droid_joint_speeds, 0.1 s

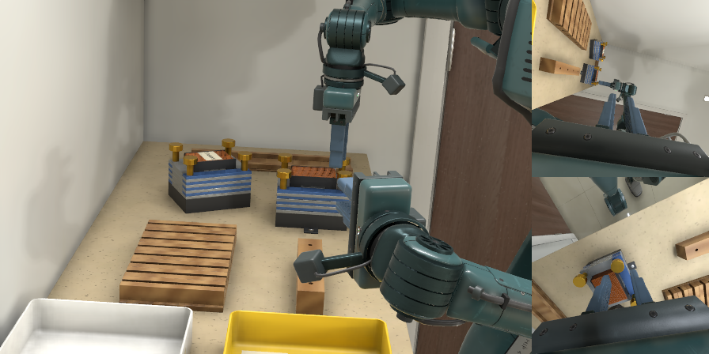R joints 76 66 -86 135 80 -88 -91, 318 -233 126, 0 0 -100, 35 94 0, 34. L joints 7 40 3 100 128 -81 17, 410 212 219, 9 -100 1, 1 1 100, 17. Torso joints 428. Base. Camera 646 1118 553, -15 -94 -32, -99 14 5

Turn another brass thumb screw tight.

[-0.05, 0.03, -0.05, 0.11, -0.09, 0.04, -2.07, 0.69, 0.00, 0.00, 0.00, 0.00, 0.00, 0.00, 0.00, 0.85, 0.000, 0.000, 0.000, 0.00]
